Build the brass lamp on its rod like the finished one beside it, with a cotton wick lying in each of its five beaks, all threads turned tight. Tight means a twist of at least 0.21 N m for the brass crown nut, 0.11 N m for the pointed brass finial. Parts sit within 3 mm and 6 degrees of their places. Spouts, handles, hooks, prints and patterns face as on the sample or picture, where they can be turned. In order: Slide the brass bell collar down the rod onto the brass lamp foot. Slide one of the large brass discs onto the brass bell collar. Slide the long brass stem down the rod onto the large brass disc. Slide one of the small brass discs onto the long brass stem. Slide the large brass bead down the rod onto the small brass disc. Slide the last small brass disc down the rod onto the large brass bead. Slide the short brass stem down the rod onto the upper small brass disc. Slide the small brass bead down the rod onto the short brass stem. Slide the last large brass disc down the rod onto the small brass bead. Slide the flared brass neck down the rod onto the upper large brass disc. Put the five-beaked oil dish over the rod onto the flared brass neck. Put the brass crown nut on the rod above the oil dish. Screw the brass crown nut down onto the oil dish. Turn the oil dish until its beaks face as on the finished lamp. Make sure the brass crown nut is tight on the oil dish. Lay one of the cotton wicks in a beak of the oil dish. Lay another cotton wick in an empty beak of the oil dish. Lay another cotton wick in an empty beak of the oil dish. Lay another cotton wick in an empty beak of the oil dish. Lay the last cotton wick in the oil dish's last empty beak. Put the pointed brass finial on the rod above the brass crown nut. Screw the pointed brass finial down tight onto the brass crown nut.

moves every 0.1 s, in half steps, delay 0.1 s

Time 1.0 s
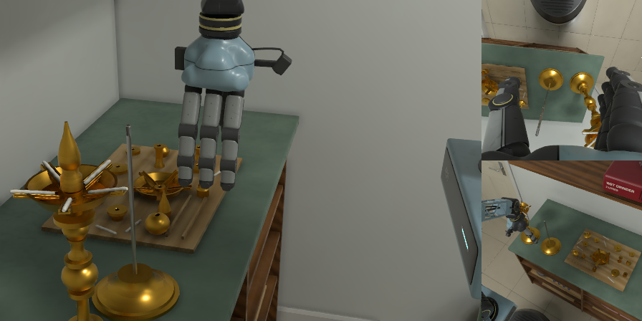C525 R494600483501600500484500401152t500408676i530590678m500590678r470590678e584459489

hold
B501500498
B502500491
B503500482
B505500472
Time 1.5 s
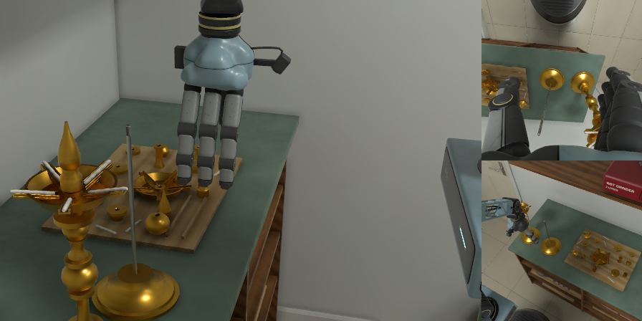C525 R494600486501600500481500402152t500408676i530590678m500590678r470590678e584459490

R500500503 B508500463
B510500455
B511499448
R501500501 B512499441
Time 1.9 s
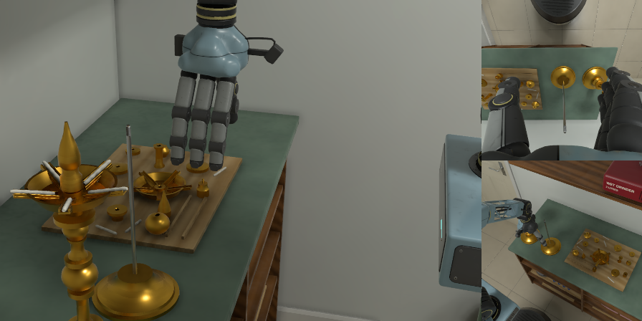C525 R492600504501600500469500405152t500408676i530590678m500590678r470590678e582459497

B513499436
R500500503 B514499431
B515499427
B516499424
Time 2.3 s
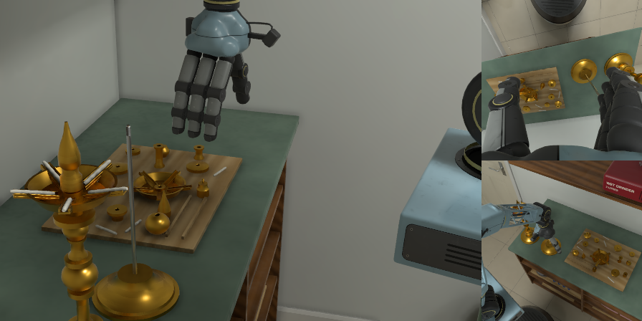C525 R495600533501600500451500413152t500408676i530590678m500590678r470590678e581459507

B516499422
B516499421
B516499421
B516499423
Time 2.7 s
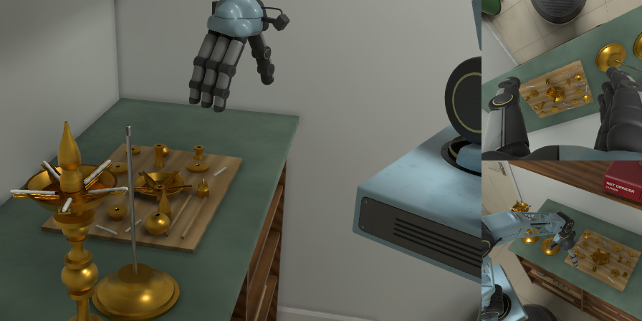C525 R505600564500600500432500427152t500408676i530590678m500590678r470590678e583459519

B515499426
B515499430
B514499434
B512499440
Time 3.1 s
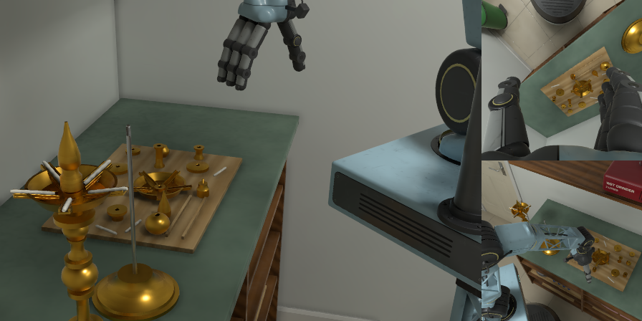C525 R520600590500600499418500443152t500408676i530590678m500590678r470590678e587459529

B511499447
R500498497 B510499455
B508499463
R499500499 B506499471
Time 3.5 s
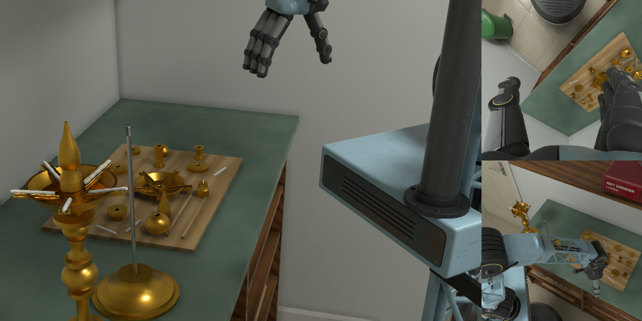C525 R533600605500600499411500455152t500408676i530590678m500590678r470590678e591459536

B504499480
B502500489
R499500499
hold
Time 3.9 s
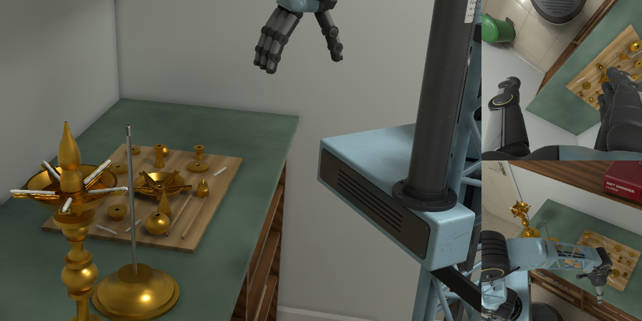C525 R537600608500600499409500458152t500408676i530590678m500590678r470590678e592459537

hold
hold
hold
R500508500e500508500
R500524500e500524500
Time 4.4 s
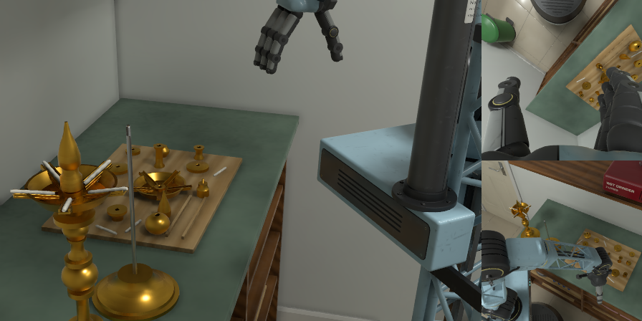C525 R537601608500600500409500458152t500408676i530590678m500590678r470590678e592459537

R500540500e499538501
R500550500e500544506
R500552500e498544507
R500546500e500542503
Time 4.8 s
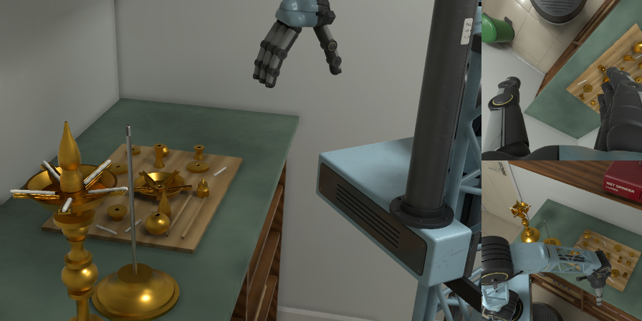C525 R537610608500600499409500458152t500408676i530590678m500590678r470590678e592465538

R500540500e501540499
R501536499e501540496
R500540500e500542497
R500536500e500542494
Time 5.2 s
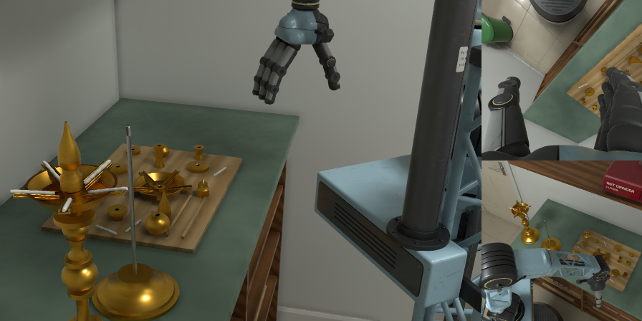C525 R537620608500600500409500458152t500408676i530590678m500590678r470590678e592477538

R500522500e502534490
hold
R500500500
hold
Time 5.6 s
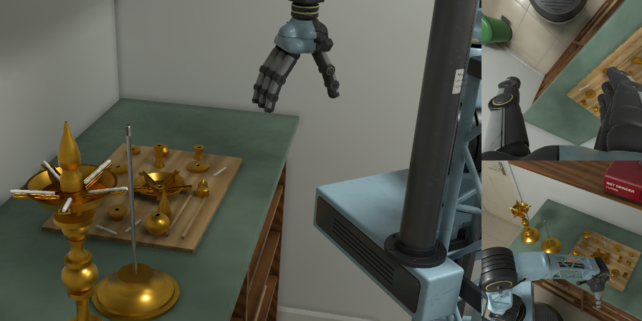C525 R537622608500600500409500458152t500408676i530590678m500590678r470590678e592481537

hold
hold
Ri500502499r500502499
Ri500510495r500510495
Ri500520490r500520490
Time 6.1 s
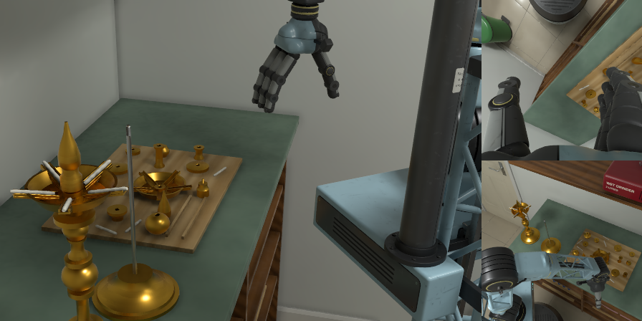C525 R537623608500600500409500458152t500408676i530591678m500590678r470591678e592481537

Ri500523487r500523487
Ri500524484r500524484
hold
Ri500511492r500510492
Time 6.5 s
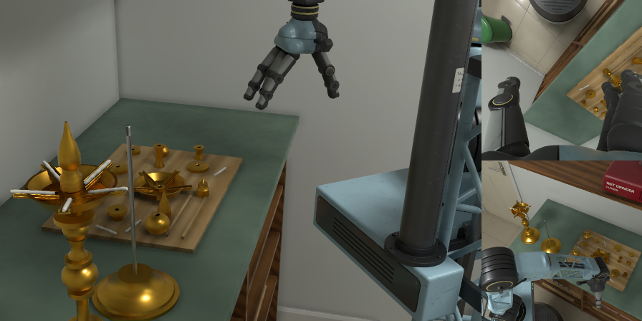C525 R537623608500600500409500458152t500407676i530618663m500590678r470618663e592481537

Rr500505496
hold
R496502499t500503500m500497500
R487506496t500507500m500494500
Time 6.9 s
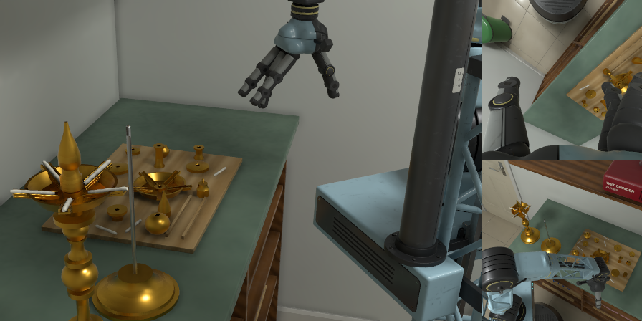C525 R537623608500600500409500458152t500407676i530624658m500590678r470625656e592481537

R469512491t500509500m500491500
R448520484500498500500t500510500m500490500
R428526478t500510499m500490499
R411534472500496500500t500509499m500490499
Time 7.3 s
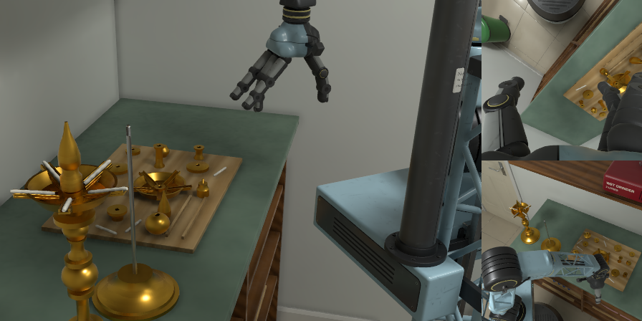C525 R529626605501600499409500458137t500418676i530624658m500579679r470625657e588483542

R403538469t500507500m500490500
R399538467t500506500m500489500
R399538467500498503500t500506500m500489500
R399538467500496503500t500507500m500488500
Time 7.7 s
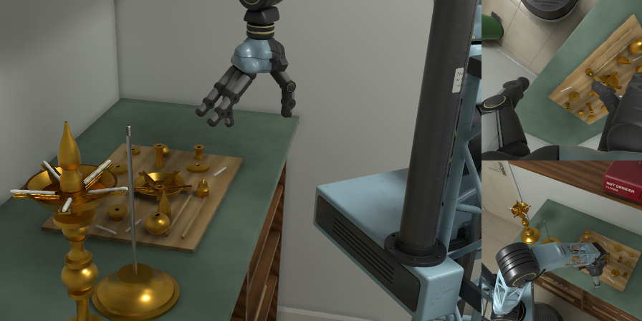C525 R508634599501600499410501456116t500427676i530624658m500566678r470625657e577488552

R401538467t500508500m500489500
R401538467501496501500t500508500m500488500
R400538466t500509499m500488498
R399538467t500509500m500488493
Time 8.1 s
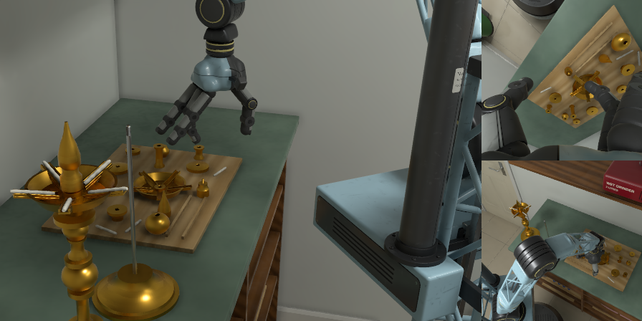C525 R490641593501600500411501454097t500434676i530624658m500554678r470625657e567493558

R400538469500496503500t500509500m500489488
R401538467t500509500m500494492
R401538467501496501500t500510500m500496493
R400538469t500509498m500498496
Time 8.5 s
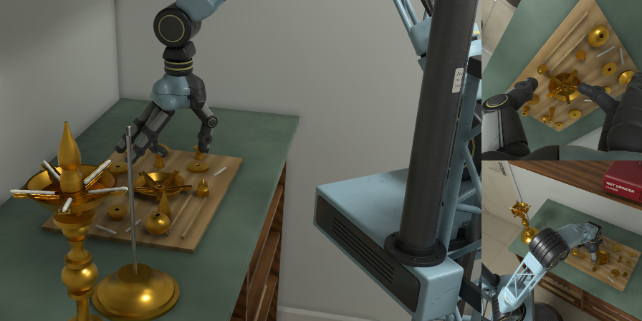C525 R466650585501600500412500452071t500445676i530624658m500539667r470625657e546505563

R400538469500498503500t500510493
R400536469500498503500t500511488
R401536467501496501500t500508494m500497499r500499500
R399538467501496501500t500506500i500498502m500491497r500497503
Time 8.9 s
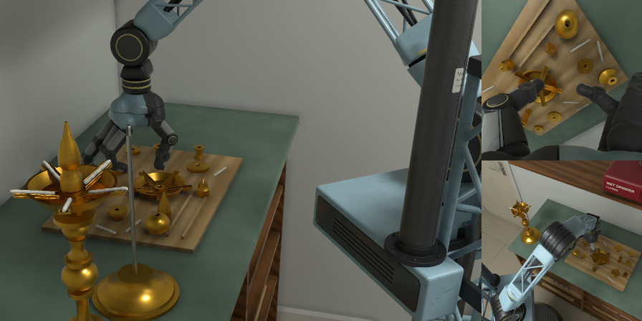C525 R444658578501600500413500451056t500458668i530624658m500537664r470625657e529516564

R403538469t500499499i500501499m500501500r500500499
R413534473500498503500t500502495m500502500r500501499
R424528476t500503497i500499500m500498499r500498501
R438522482501498501500t500498499i500502498m500502501r500503497
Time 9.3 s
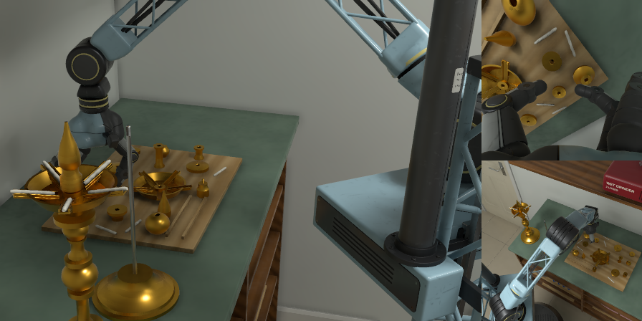C525 R424666571501600500414500449050t500461665i530623659m500535663r470621660e515529562

R454518487501498501500t500499498i500503497r500505496
R472510491r500505496
R487504496r500505496
R496500499i500505496m500501500
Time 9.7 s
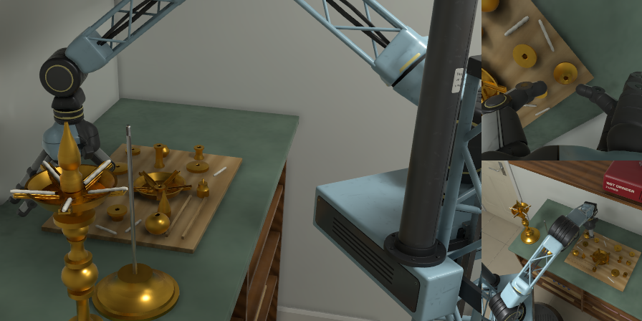C525 R416669568501600500414501448051t500462663i530621660m500536664r470623658e510534560

R499500499r500501499
R499500499i500503497
hold
R500500500
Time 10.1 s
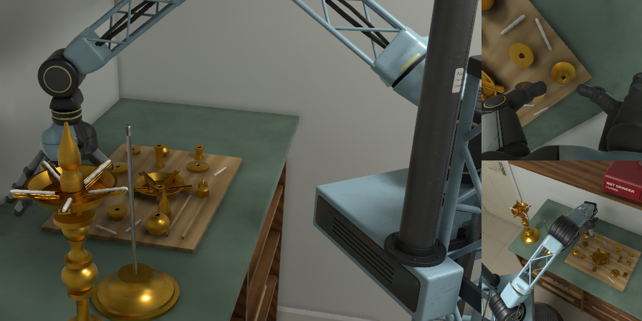C525 R415669568500600500414500448052t500461662i530625656m500537664r470625657e510535560

hold
hold
R500510494i500499501
R500522489
R499536487
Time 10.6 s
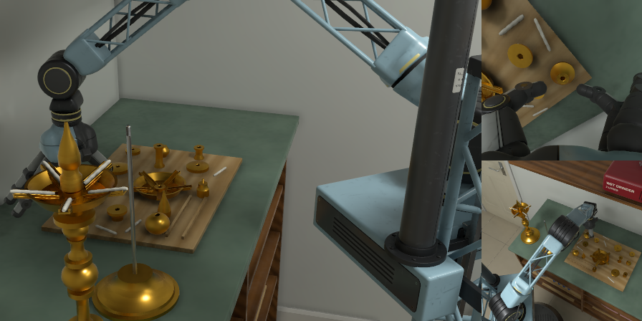C525 R415672567500600500414500448052t500461662i530625657m500537664r470625657e509536560

R499542490
R500538494
R501526499
R501516501
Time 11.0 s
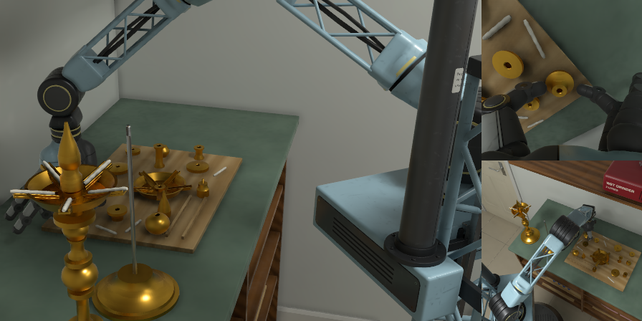C525 R415679565500600500414500448052t500461662i530624657m500537664r470625657e506540560

R501508501
R500504500
hold
Rt500500499
hold
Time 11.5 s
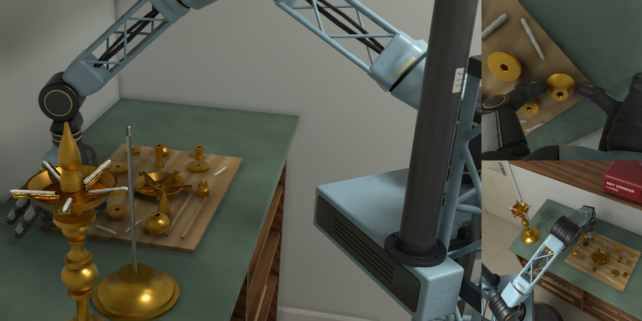C525 R415681565500600500414500448053t500461661i530624657m500537664r470625657e506540560

hold
Rm500498497
Rm500495496
hold
Rm500496499
Rm500495500
Rt500500501m500495500
Rt500502500m500498499r500499501
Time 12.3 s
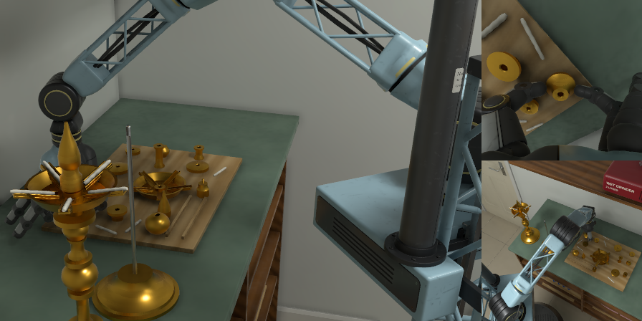C525 R415681565500600500414500448047t500461661i530624657m500531660r470625657e506540560

Rt500505499i500496504m500495498r500496503
Rt500507497i500493506m500492496r500493506
Rt500507498i500493506r500493506
Rt500507496i500492506m500490496r500492506
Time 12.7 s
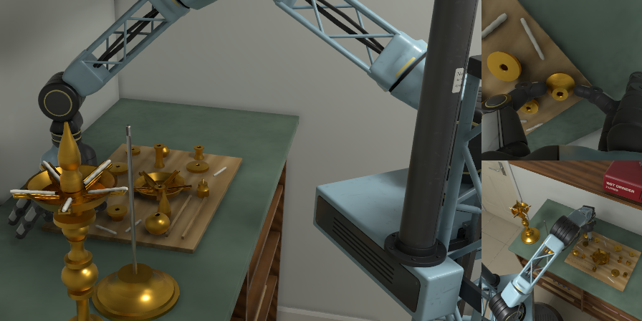C525 R415681565500600500414500448045t500462660i530619662m500531661r470619662e505540560

Ri500492506r500492506
Ri500492506r500492506
Ri500492505r500492505
Ri500492505r500492505
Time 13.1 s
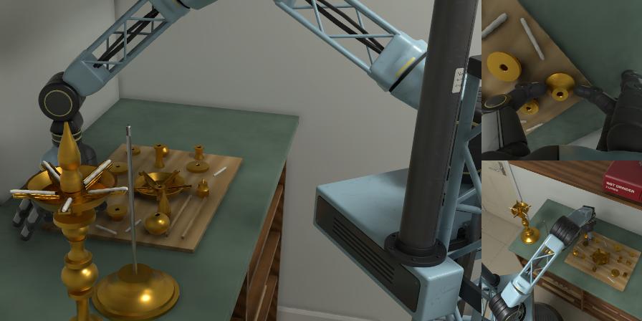C525 R415681565500600500414500448045t500462660i530611668m500531661r470611668e506540560

R500498500i500494504r500493504
R500496500i500493504r500492504
R500494500
Ri500498501r500494503
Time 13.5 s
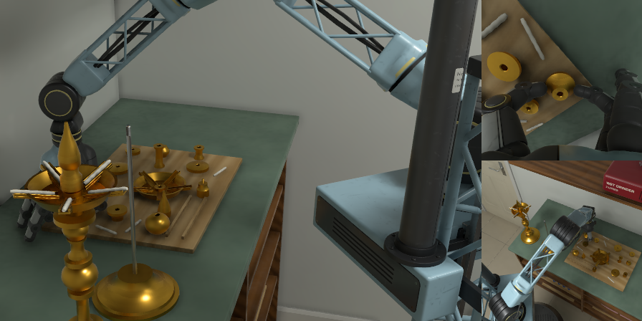C525 R415681565500600500414500448045t500462660i530602673m500531661r470601673e506540560

Ri500498501r500494502
R501496501
hold
hold
Rt500509497m500486494r500502500
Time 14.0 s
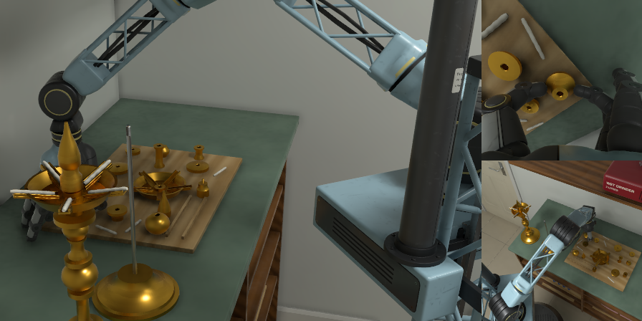C525 R415680566500600500414500448045t500462659i530600675m500531661r470594676e506540560

Rt500513495i500501499m500479490r500504499
R500494500t500516494i500500499m500476488r500502500
R500490500t500516493i500499500m500475487r500499500
R501482499i500496501r500498501
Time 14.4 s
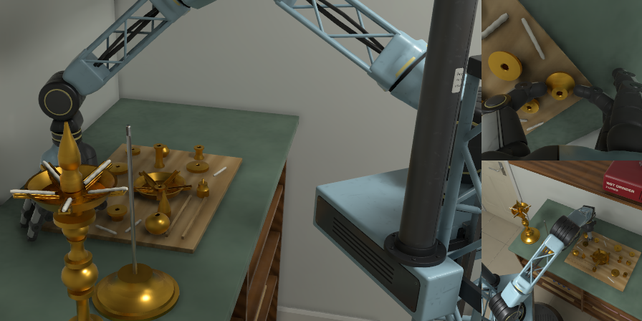C525 R415680566500600500414500448045t500462660i530599674m500530661r470598675e506540560

R504464499t500517493i500496502r500498501
R509444494500498500500
R524434482
R543432467500496500500
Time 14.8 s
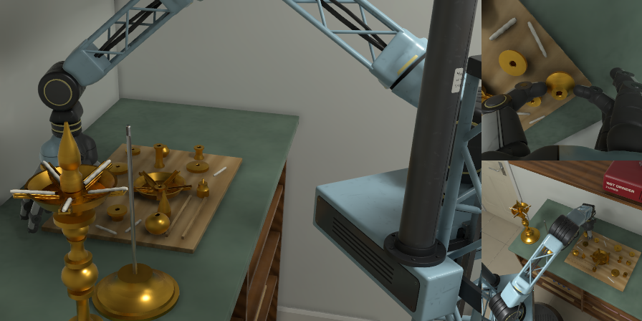C525 R416672565500600500415500448045t500462660i530596676m500530660r470595676e510532558

R559430454
R566426450499496499500
R569426450499494499500
R569428450499494499500
